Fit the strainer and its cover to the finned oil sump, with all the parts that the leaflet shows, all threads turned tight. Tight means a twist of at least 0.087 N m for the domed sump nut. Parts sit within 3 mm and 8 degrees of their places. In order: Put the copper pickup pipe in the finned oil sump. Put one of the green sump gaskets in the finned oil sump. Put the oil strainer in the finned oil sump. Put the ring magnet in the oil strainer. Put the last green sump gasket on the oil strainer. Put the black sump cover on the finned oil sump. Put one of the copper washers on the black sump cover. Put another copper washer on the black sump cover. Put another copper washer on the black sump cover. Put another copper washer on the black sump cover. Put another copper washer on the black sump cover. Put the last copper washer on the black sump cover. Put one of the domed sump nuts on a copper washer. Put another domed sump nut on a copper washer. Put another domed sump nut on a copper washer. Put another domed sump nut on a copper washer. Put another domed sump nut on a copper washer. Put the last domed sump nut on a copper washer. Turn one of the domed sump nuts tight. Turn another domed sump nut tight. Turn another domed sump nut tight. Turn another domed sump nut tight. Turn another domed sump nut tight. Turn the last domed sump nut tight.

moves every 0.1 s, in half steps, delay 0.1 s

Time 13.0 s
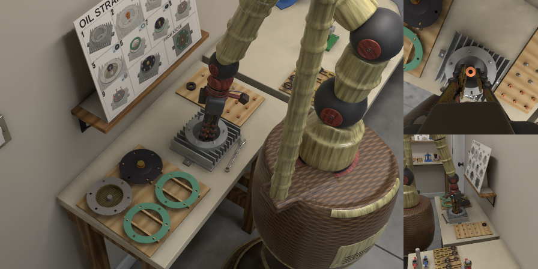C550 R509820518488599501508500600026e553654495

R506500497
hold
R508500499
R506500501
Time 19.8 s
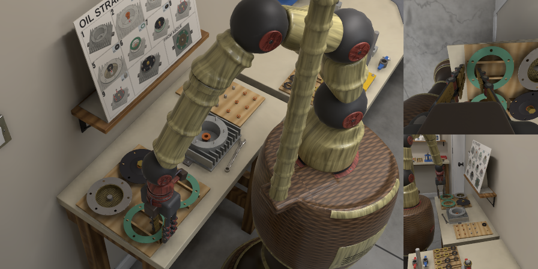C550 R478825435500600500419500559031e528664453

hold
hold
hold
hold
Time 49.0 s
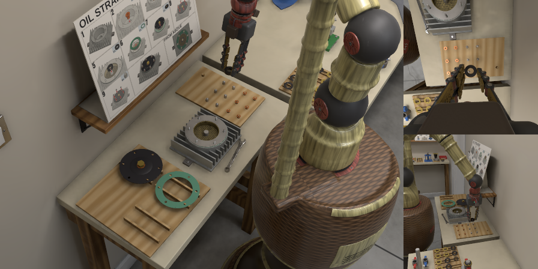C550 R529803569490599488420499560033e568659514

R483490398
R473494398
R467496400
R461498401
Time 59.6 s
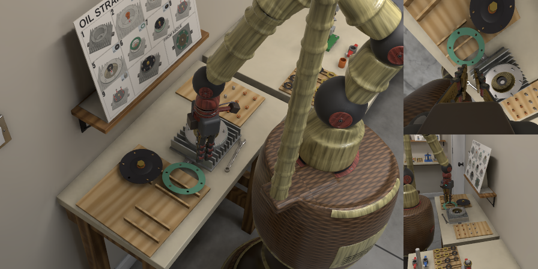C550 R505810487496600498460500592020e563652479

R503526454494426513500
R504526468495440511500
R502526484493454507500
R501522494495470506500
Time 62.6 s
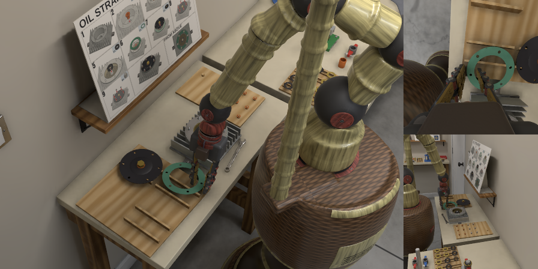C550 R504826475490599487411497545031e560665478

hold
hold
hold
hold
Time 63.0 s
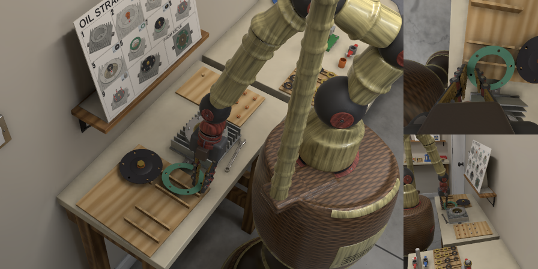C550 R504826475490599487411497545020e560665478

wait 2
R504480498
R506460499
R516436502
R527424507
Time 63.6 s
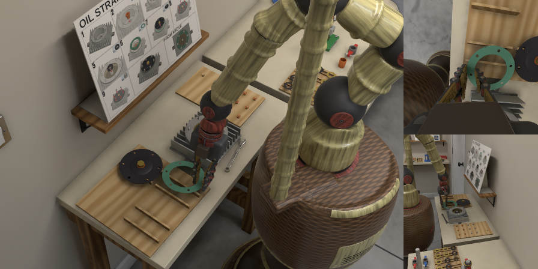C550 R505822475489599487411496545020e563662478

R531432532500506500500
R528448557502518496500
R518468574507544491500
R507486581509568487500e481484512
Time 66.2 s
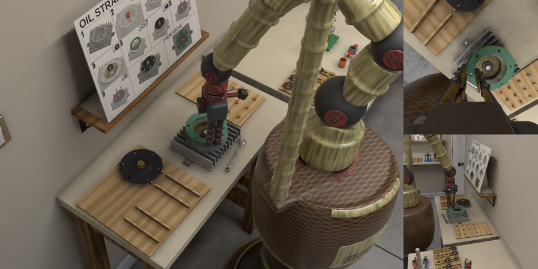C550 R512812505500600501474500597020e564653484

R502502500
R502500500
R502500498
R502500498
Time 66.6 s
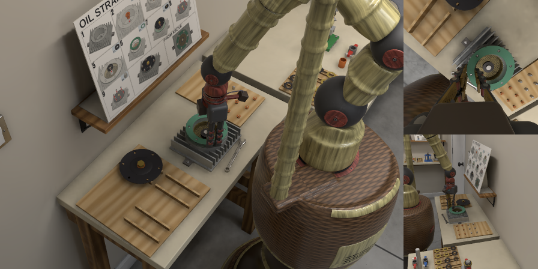C550 R513813505500600501475499597020e562654484

hold
R504502500
R504504500
R502504498
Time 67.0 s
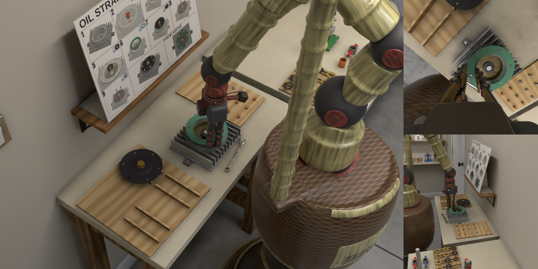C550 R513814505500600501475499597020e562654485

R502502498
R502502498
hold
R502496500
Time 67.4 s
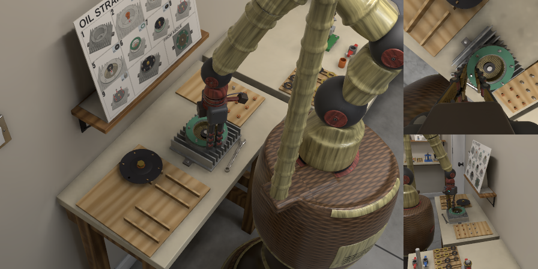C550 R513815505500600501475499597020e561655485

hold
hold
hold
hold
hold
R502498498500500500506
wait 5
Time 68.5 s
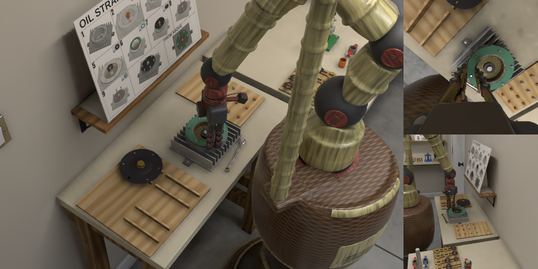C550 R512815505501600501475499597022e561655485

R502494500
R502480500
R500460498500504502504
R483436492499526506500
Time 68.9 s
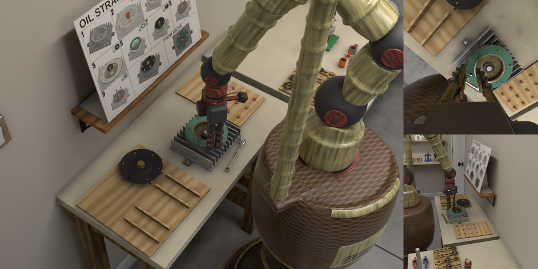C550 R512814505501600501475499597026e562654485

R459424485499548512500
R432436478498564514500
R415460472498572516500
R407486472500570514500
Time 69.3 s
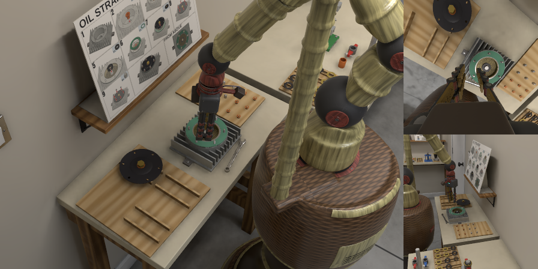C550 R504800502493600502507499600030e570649480

R409504472502566514500
R409520472505552513500
R409530470503536510500
R413540470501520506500
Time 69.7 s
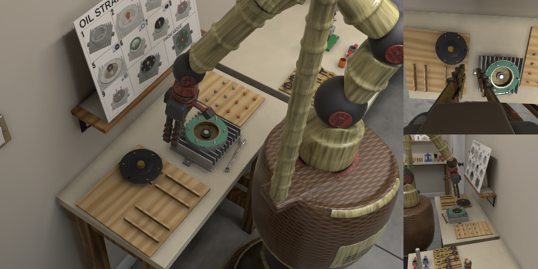C550 R483801496486599509552499586030e559652479

R418548473
R436548479
R455542485
R475530491
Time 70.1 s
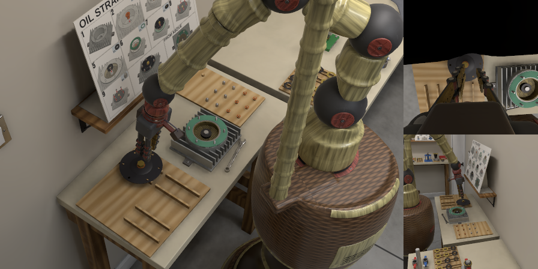C550 R465811491486598512560499580030e541661478

R489520495
R496512498
R500508500
R500504500
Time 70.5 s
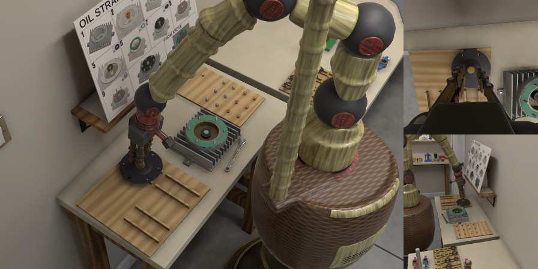C550 R461817489485598511559500581030e536665478

hold
hold
hold
R504502498
R506508499
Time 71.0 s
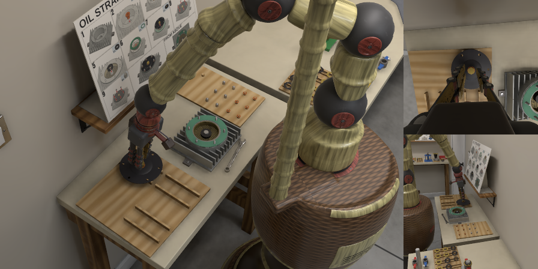C550 R460818489485598511559500581030e535666478

R504514498
R502516500
R502512500
R502506500
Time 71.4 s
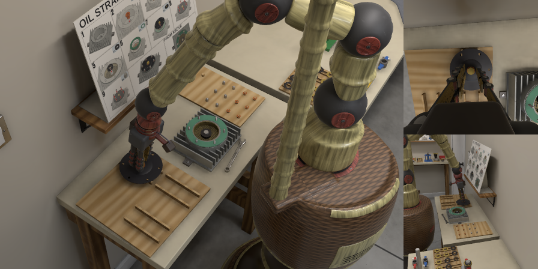C550 R461820489485598511559500581030e534668478

hold
R504498498
R504498498500500500483
hold
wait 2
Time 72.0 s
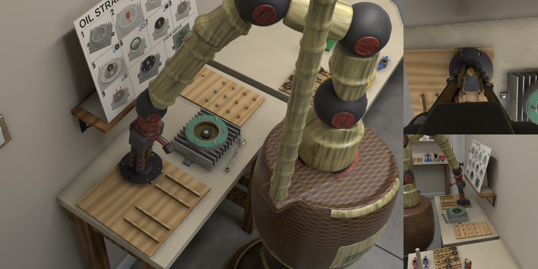C550 R461822489485598511559500581030e533668478

hold
hold
hold
hold
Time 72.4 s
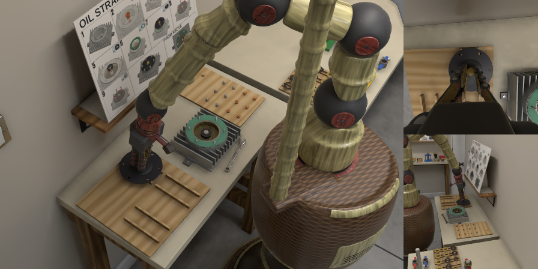C550 R461822489485598511559500581019e533669478

hold
R502496500502500502493
R502496500502500502504
hold
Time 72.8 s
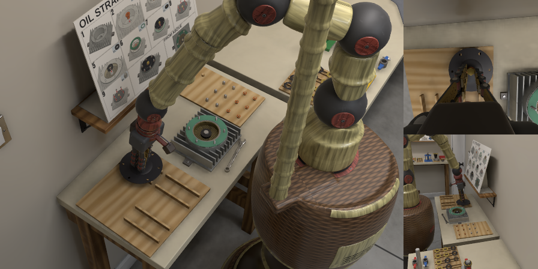C550 R461822489485598511559500581019e533669478

R502496500500500500500
hold
hold
R502496498
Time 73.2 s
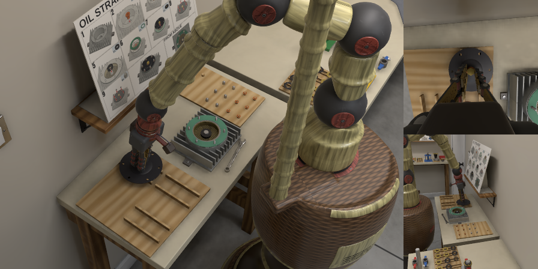C550 R461822489485598511559500581019e533669478

hold
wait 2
R506478501
R515458506
R540442521
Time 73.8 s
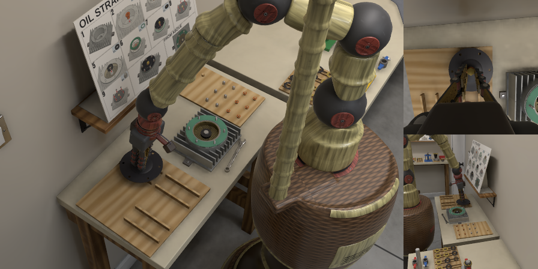C550 R461820490485598511559500581019e534668478

R566438538
R585448548500498500500
R593462553e571468512
R595474555502498498500e569478512
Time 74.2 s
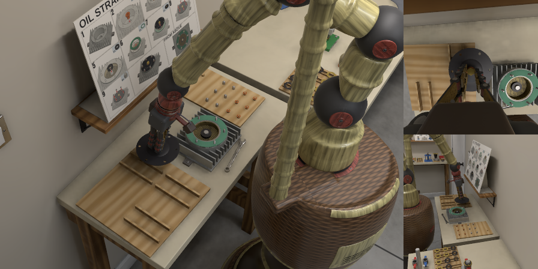C550 R476809498484598511558501581019e548658480

R597478555
R599484553
R597488553500498498500
R583494547
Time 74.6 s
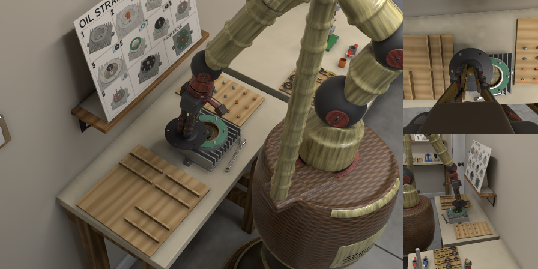C550 R497805509483598511557501582019e564652482

R564500537
R544508523
R525510513502500498500
R511510507
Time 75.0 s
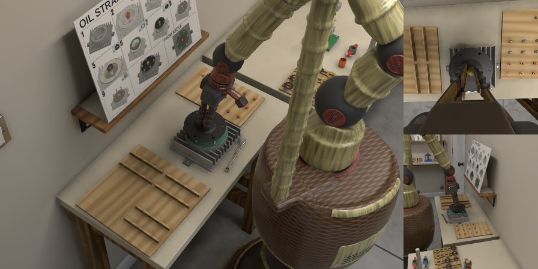C550 R509806516484598510557501582019e571650483

R506506503
R504502500
hold
hold
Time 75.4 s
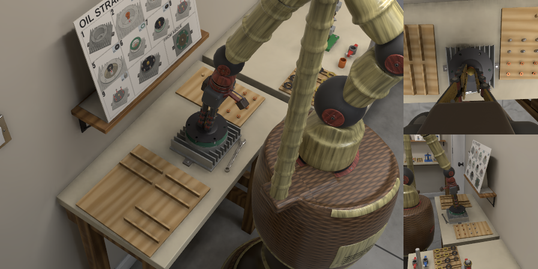C550 R509808517485598511557500582019e570651484

hold
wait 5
R504496498
R504498498
R502502498
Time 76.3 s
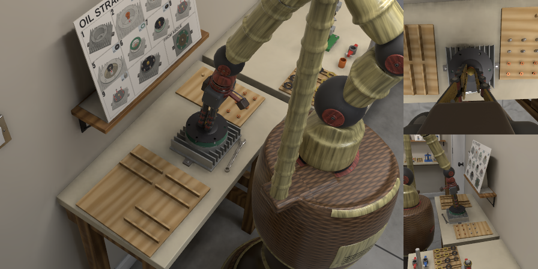C550 R510809517485598511557500582019e570651484

R502504498
R502502498
R504500498
R504500500
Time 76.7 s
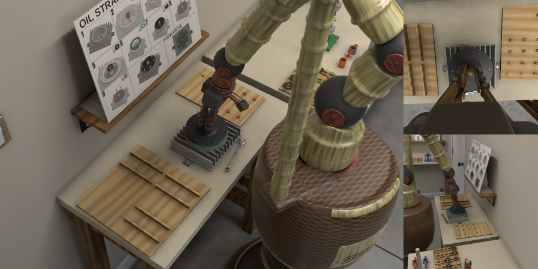C550 R509810517484598511557500582019e568652484

hold
R502498498
R502500498
hold
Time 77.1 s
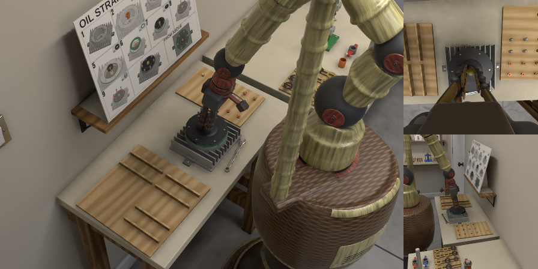C550 R510811517484598511557500582019e568652485

R502500500
R504502498
R504504498
hold
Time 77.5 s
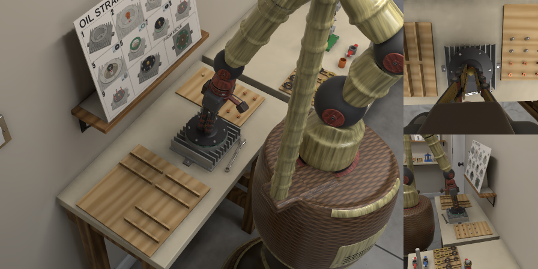C550 R510812517485598511557500582019e567653485

R502498500
R502498500
hold
R502498498
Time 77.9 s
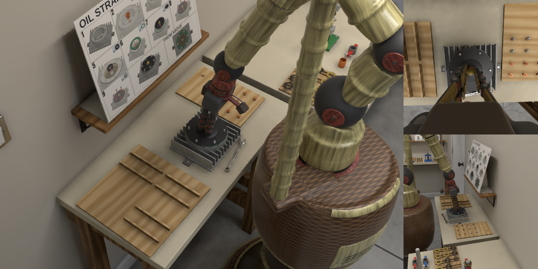C550 R510813517484598511557500582019e566653486

hold
R502496500
hold
R502496498
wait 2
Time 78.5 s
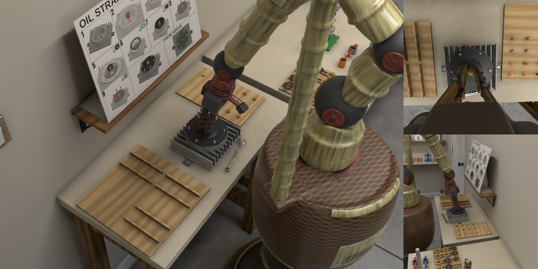C550 R510813517485598511557500582019e566653486

hold
R502496500502500500510
R502496498502500500506
hold
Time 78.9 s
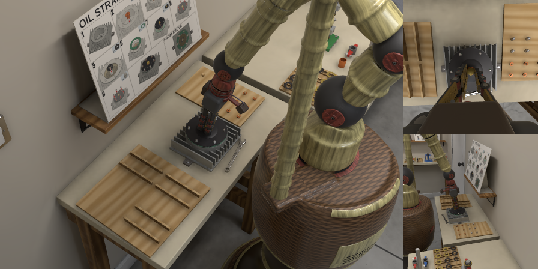C550 R510813517485598511557500582019e566653485

R504498500
R504494500
R506478503498500500500
R511464513498500498497
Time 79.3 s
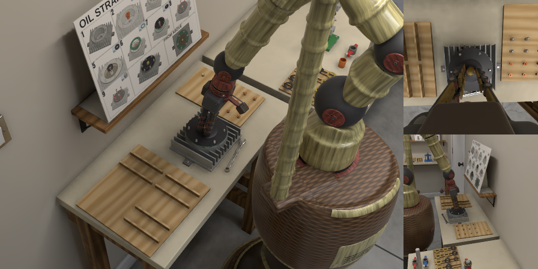C550 R510813517484598512557499582028e567653485

R524468539496502496500
R537484564493502491500
R547502582491502489500
R551516588491502487500
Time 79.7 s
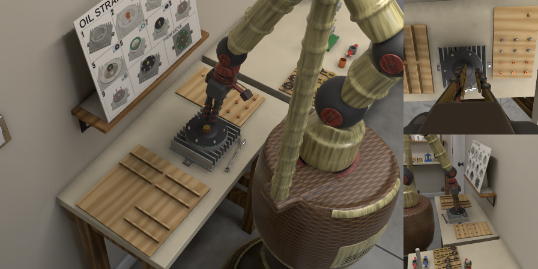C550 R514807525488599508557500582022e569650487

R553528588494502485500
R548536578495502487500
R536542556497500490500
R524542535499500494500
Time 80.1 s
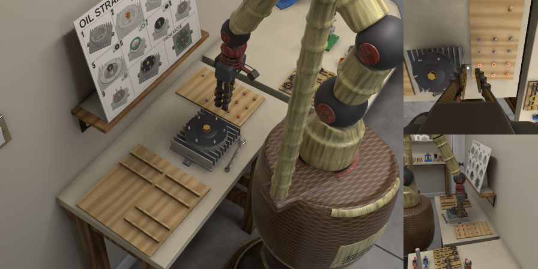C550 R523812541496600502558501581022e564654501

R514532518500500496500
R507522507
R504512500
R502506498
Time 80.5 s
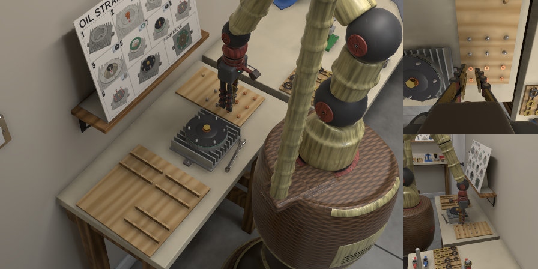C550 R527821548500600500558500581022e559659509

R502504500
hold
hold
hold
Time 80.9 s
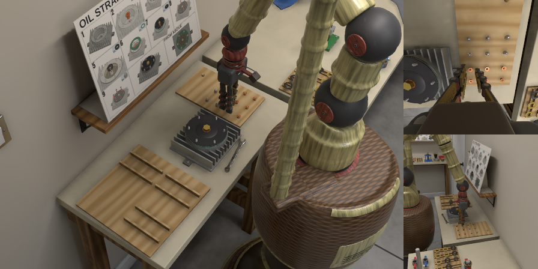C550 R527822548500600500558500581022e559660510

R502502498
R502508498
R504514498
R504516498
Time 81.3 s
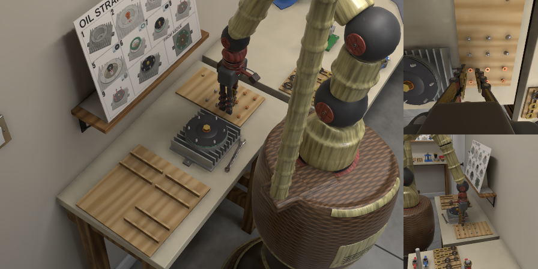C550 R527824548500600500558500581022e558661511

R502514498
R502508500
hold
hold
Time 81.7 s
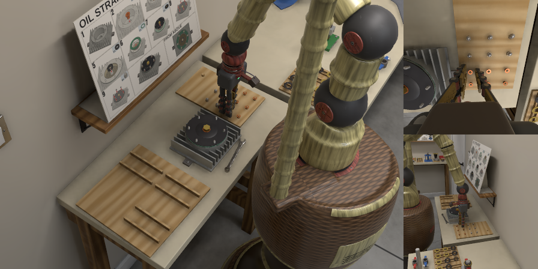C550 R527827548500600500558500581022e557663512

R502498498500500500487
hold
hold
R502496500
hold
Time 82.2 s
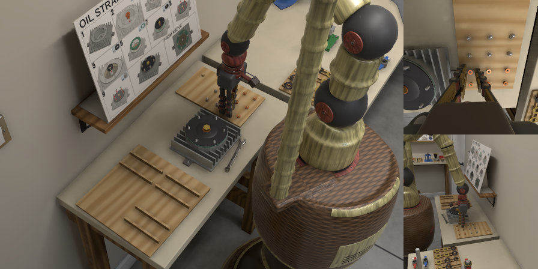C550 R527827548500600500558500581022e556663513

hold
hold
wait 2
R502496498500500500497
hold
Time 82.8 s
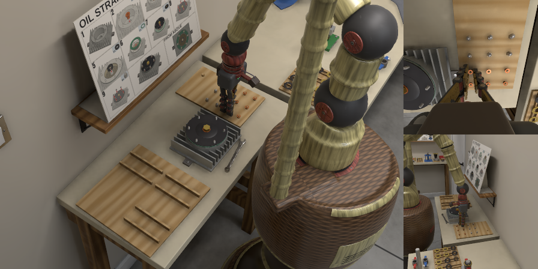C550 R527827548500600500558500581011e556663513

hold
R502498500
hold
hold
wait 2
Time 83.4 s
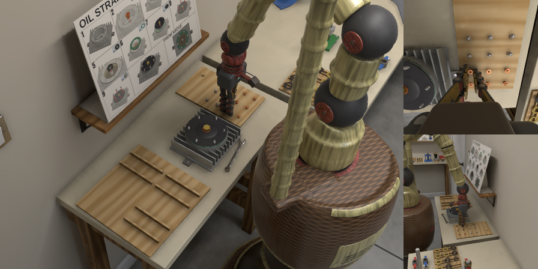C550 R527827548500600500558500581010e556663513

R502480496
R499460492
R489440475
R479430455
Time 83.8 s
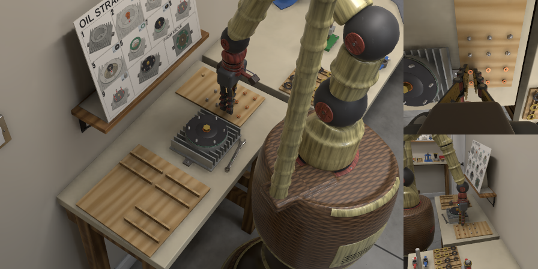C550 R527823548500600500558500581010e558661510

R471436438
R465450432
R468472440
R477492455498500502500
